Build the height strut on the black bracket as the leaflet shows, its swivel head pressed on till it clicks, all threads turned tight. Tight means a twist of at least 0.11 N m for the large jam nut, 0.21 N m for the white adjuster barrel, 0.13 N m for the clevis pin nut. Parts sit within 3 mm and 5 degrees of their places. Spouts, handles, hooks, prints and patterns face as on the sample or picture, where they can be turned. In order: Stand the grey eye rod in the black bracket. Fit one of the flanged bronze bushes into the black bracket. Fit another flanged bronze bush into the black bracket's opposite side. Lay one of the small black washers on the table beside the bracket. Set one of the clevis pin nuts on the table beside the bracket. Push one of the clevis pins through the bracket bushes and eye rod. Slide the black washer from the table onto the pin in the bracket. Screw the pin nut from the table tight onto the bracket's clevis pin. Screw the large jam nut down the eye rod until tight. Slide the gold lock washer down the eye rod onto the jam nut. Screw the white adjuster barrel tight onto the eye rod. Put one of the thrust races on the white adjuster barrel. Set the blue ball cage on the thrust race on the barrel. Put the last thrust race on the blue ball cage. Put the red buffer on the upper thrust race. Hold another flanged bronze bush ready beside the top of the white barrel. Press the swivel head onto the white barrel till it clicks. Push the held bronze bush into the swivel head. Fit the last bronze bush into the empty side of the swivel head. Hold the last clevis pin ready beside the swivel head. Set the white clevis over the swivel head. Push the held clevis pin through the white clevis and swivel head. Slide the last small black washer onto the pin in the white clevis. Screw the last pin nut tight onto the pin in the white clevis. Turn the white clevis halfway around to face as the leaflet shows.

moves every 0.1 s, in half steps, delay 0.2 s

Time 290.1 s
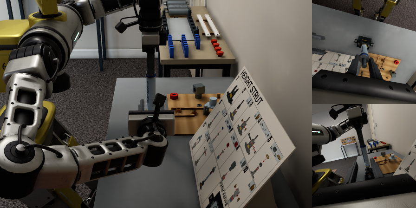C528 R497615475499500600600500501037e440597381 L497607509500600500498500600029e497559581

hold
L500500500
hold
hold
hold
L500500500500500500510
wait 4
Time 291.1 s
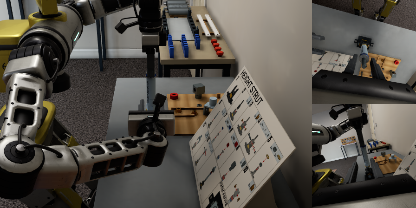C528 R497615475499500600600500501037e440597381 L497607509500600500498500600039e497560581

hold
L500490500
L500478500
L500454500
L500436500500500500505
L501432502
L502442506500496500500
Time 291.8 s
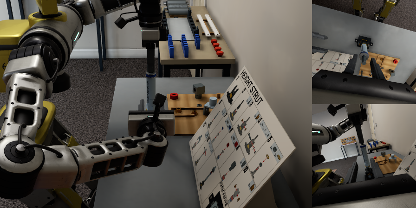C528 R497615475499500600600500501037e440597381 L497602509500600500498500600039e497557580

L506468521500486500500
L511494541501474502500
L519524561500462500500
L524548574500452500500
L526564584500448500500e475530580
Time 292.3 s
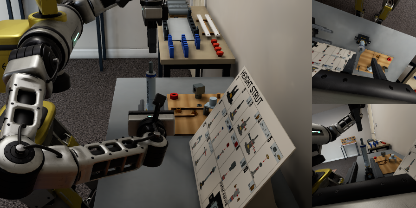C528 R497615475499500600600500501037e440597381 L498590514500600500488500599044e494552584

L527572588500444500500
L526576589500444500500
L525580587500446500500
L526582584500446500500
L526580584502446499500
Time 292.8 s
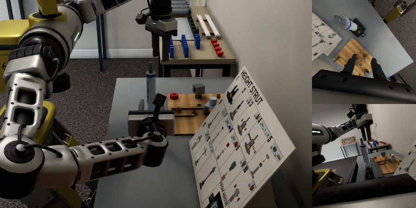C528 R497615475499500600600500501037e440597381 L505608537500600499441501581044e486562606

L526580584503446501500
L525582582500446500500
L525582582500448500500e457528538
L525580582500450500500
L524570572502454499500
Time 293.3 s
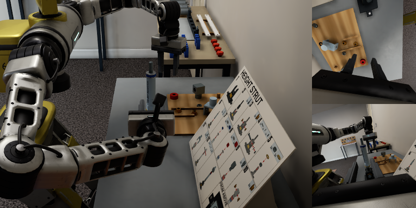C528 R497615475499500600600500501037e440597381 L512631560500600500408500540044e474574622

L519560559502462499500
L514544542499474498500
L508532527499484498500
L502524512502492499500
L501518502
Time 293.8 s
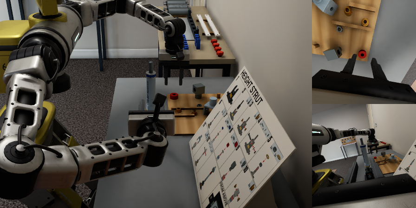C528 R497615475499500600600500501037e440597381 L518649578500600500400500502044e466580627

L499510498500500500500
L500504500
hold
hold
hold
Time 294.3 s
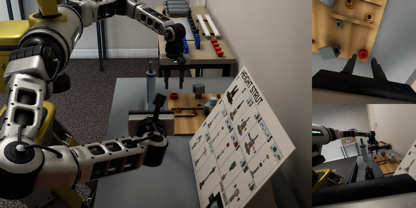C528 R497615475499500600600500501037e440597381 L518653580500600500400500498044e466582627

L500504500
L502510499
L502520499
L503530501
L503534501
L500532500
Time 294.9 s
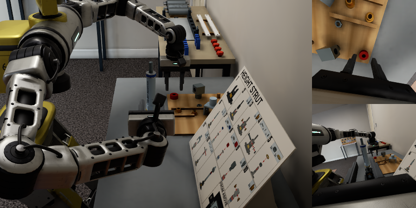C528 R497615475499500600600500501037e440597381 L518655580500600500400500498044e467583627

L499524498
L500514500
L500506500
hold
hold
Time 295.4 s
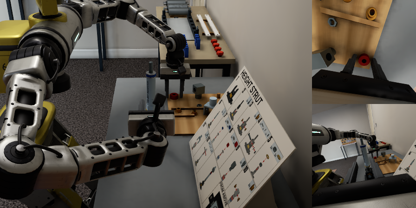C528 R497615475499500600600500501037e440597381 L519662580500600500400500498044e468586626

L500500500500500500460
L500500500500500500460
L500500500500500500469
hold
hold
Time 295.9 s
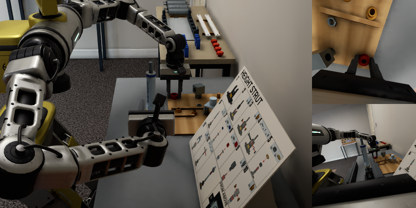C528 R497615475499500600600500501037e440597381 L519663580500600500400500498031e468586626

hold
L500488500
L500474500
L500454500
L499438498
L494428479e501470502
L487424460e510470494
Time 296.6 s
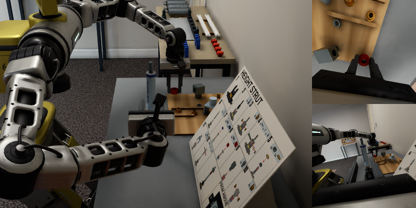C528 R497615475499500600600500501037e440597381 L518655580500600500400500498031e467584627

L480422437e522472485
L474420422e532468477
L473418412
L471420408
L470424406
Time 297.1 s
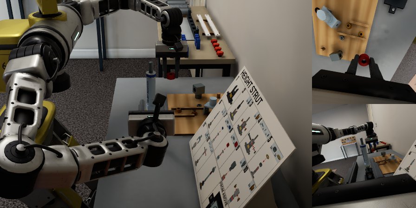C528 R497615475499500600600500501037e440597381 L514633564500600500400500498031e471576624

L469426407
L469428407
L470428406e542448426
L470428405e536444422
L470430406e530448418
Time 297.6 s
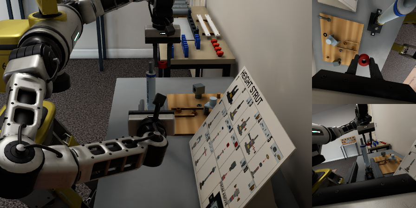C528 R497615475499500600600500501037e440597381 L505612538500600500400500498031e485565609

L474436416e522454423
L476446428
L483462444
L488476464
L495494482
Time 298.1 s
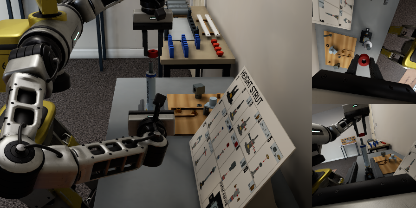C528 R497615475499500600600500501037e440597381 L498596517500600500400500498031e492551588

L500508496
hold
hold
hold
hold
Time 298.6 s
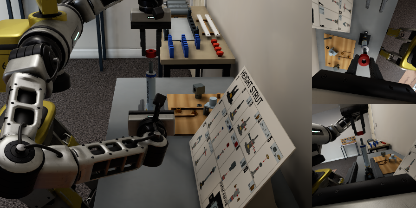C528 R497615475499500600600500501037e440597381 L497594512500600500400500498031e493549583

hold
L499502496
L499504492
L499506487
L499508485
L500512489
L500514496
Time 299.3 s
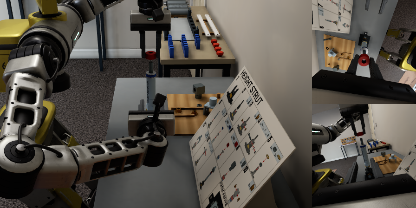C528 R497615475499500600600500501037e440597381 L497595510500600500400500498031e493550582

L499512498
L500510500
L500510500
L500508500
L500504500
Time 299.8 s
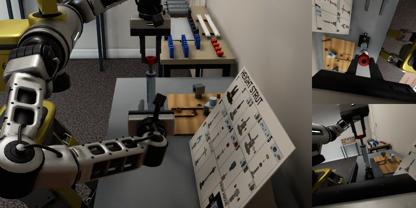C528 R497615475499500600600500501037e440597381 L497598509500600500400500498031e494551580

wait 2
L500502500
L500506500
L500512500
L500516500
L500518500
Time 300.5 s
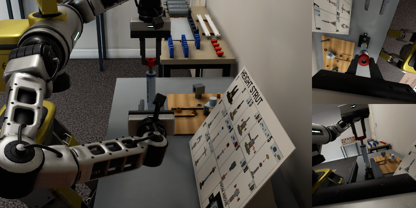C528 R497615475499500600600500501037e440597381 L497600509500600500400500498031e495552580

L500520500
L500518500
L500514500
L500510500
L500506500
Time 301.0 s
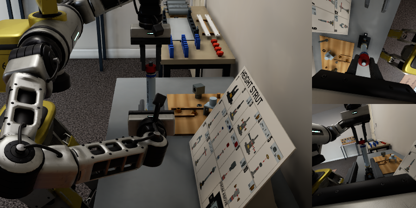C528 R497615475499500600600500501037e440597381 L497605509500600500400500498031e496554581

hold
hold
L500500500
hold
hold
hold
L500500500500500500510
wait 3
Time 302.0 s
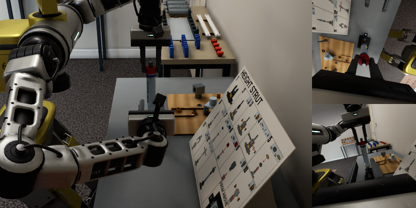C528 R497615475499500600600500501037e440597381 L497606509500600500400500498039e496555581

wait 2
L500492500
L500478500
L500456500
L500438500500500500487
L501434502
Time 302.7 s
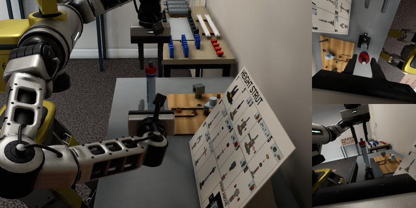C528 R497615475499500600600500501037e440597381 L497604509500600500400500498041e495554581

L504444505500504500500
L514472514500510500500
L526502524500516500500
L538534537500524500500
L546558547500530500500
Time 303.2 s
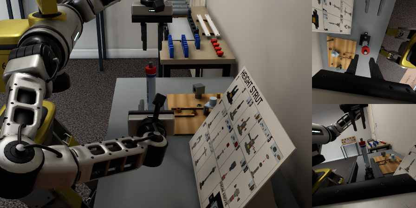C528 R497615475499500600600500501037e440597381 L499589511500600500400500504028e493548581

L552576553500534500500
L555586554500536500500
L555590554500536500500e497556542
L552592553500534500500e492546540
L552592553499534498500e491546533
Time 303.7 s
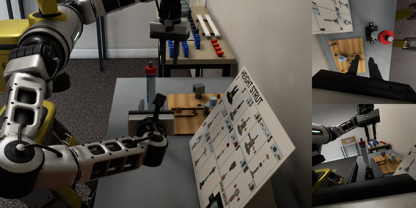C528 R497615475499500600600500501037e440597381 L513608524499600500406500534028e494562592

L554592552499534498500e492552529
L554592552500534500500
L552590551500534500500
L545582545501532497500
L538570537501526497500
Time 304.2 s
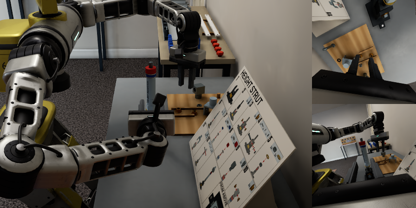C528 R497615475499500600600500501037e440597381 L527634539499600500421500562028e492576601

L528552528500518500500
L517536517500512500500
L507526508
L501520502
L500512500
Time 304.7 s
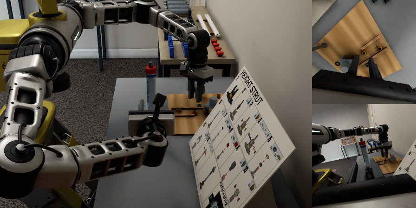C528 R497615475499500600600500501037e440597381 L535650547500600500435500576028e491584603

hold
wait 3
L500504500
L500510500
L500522500
L501530497
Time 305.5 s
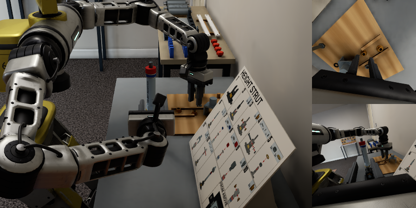C528 R497615475499500600600500501037e440597381 L535652547500600500434500576028e491585603

L501534497
L500532500
L500524500
L500514500
L500506500
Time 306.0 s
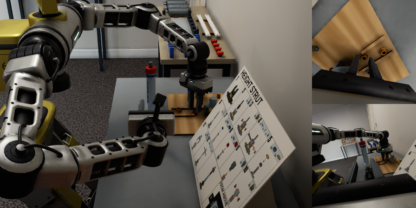C528 R497615475499500600600500501037e440597381 L535659547500600500434500576028e491589601

hold
L500500500500500500472
hold
hold
hold
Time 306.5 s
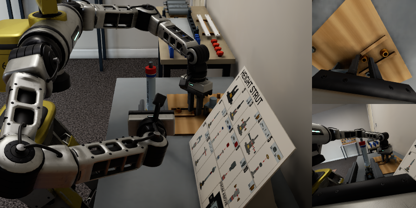C528 R497615475499500600600500501037e440597381 L536662547500600500434500576016e491590601

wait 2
R505494509 L498488501
R512484521 L497476499498500501500
R520470541 L496470495494496500500
R530458561 L493464488485492499500
R541444579 L485448473467482502500
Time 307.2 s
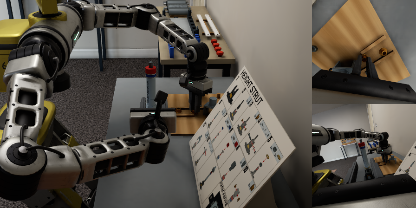C528 R499613477499500600600500501037e441599382 L535659547500600500434500575015e491589602

R546436587 L475428458448472505500
R544440582 L466410445433464511500
R537452569 L461394438423460517500e443506563
R527466548 L460386436418462525500e444514554
R517480528 L458384437415466530500e444524545
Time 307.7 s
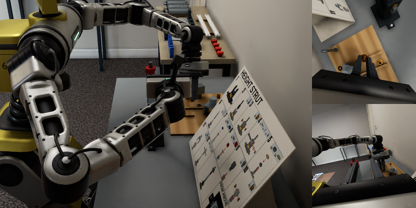C528 R509598498498500600600499502037e461609392 L530642538500593463420523555015e483588613

R509492512 L458382437415472535500e451530534
R501498504500500500500 L460380440416476539500
L465390447425484540500
L470406456435490536500
L478430466450494526500
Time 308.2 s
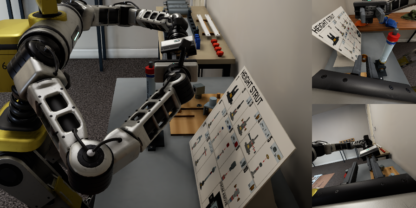C528 R513593506499500600600500501037e469609397 L519610521501539408402521508015e469594624

L484454476466498517500
L493478481482500509500
L497494482
L499500487
hold
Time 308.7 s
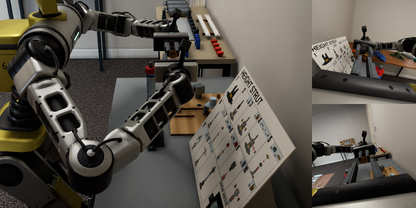C528 R513593506499500600600500501037e469609397 L513593512502500400400500498015e467604622

hold
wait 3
R500500504
R500500511
R499500513
R499500515
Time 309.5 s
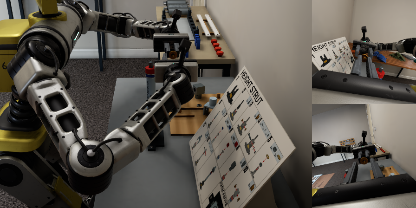C528 R513593506499500600600500501037e469609397 L513593511502500400400500498015e468604622

R499500515
R500500511
hold
R501500502
R501500502500500500463
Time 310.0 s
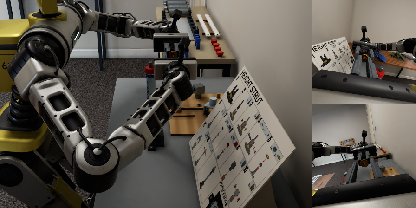C528 R513593510499500600600500501037e471609399 L513593511502500400400500498015e468604622

hold
hold
hold
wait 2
L500500500500500500513
hold
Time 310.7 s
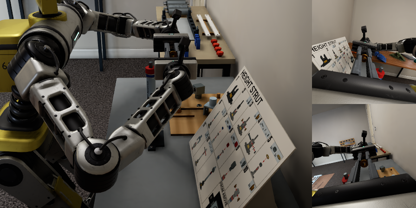C528 R513593510499500600600500501023e472609399 L513593511502500400400500498015e467604622

hold
hold
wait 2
R500500489 L500500506
R499500481 L502504512503500497516
R493500475 L509514522513500491500
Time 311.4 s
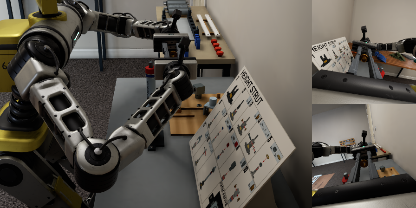C528 R513593510499500600600500501023e472609399 L513593511502500400400500498028e467604622

R483500472 L516528535524502484500
R467500464 L525544553537504473500
R452498452 L533560569548508464500
R445498451 L539570584560514460500
R448500454e435462459 L542578593565520458500
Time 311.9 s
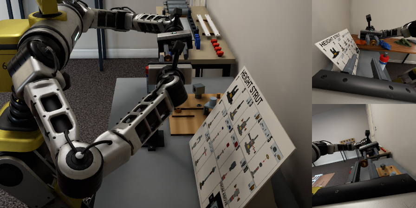C528 R508593501499500600600500501023e464608393 L518601521501522403401517502044e466599625

R461500466 L544578599567526457500
R476498481 L545578600568532461500e522468491
R490498491 L546576602569536467500
L544574603568540472500
L543574601568544476500
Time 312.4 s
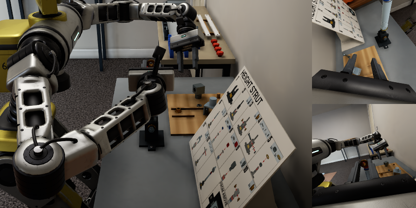C528 R497593492499500600600500501023e450600384 L529622548500575434419539544044e469590625

R501500502 L543570599566546481500
L538560588558540488500
L530550572547534493500
L521536548533524496500
L512526525519514499500
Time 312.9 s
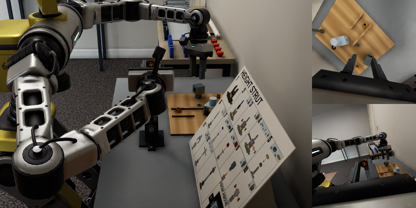C528 R497593492499500600600500501023e449599384 L540640575500599487450511586044e477586619

L506522510508508499500
L501522502
L499514498500500500500
hold
hold
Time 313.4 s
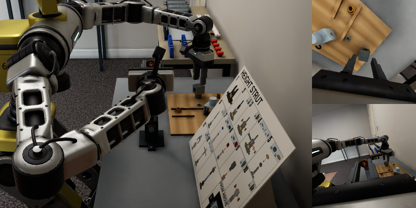C528 R497593492499500600600500501023e449599384 L542647581500600500459500591044e480588616

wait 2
L500504500
L500510500
L497520499
L497530499
L499534498
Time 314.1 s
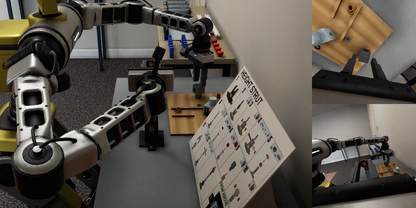C528 R497593492499500600600500501023e449600384 L543649580500600500459500591044e480588616

L500532500
L500524500
L500514500
L500506500
hold
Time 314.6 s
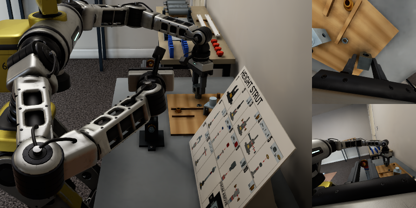C528 R497593492499500600600500501023e449600384 L542656580500600500459500591044e480591615

hold
L500500500500500500460
L500500500500500500460
L500500500500500500462
hold
hold
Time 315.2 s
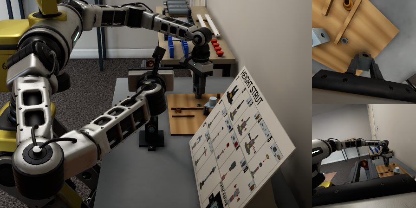C528 R497593492499500600600500501023e449599384 L542657580500600500459500591032e480592615

hold
L500488500
L500474500
L500454500
L499438498
L491430487500494500500
L480430469500486500500e500470504
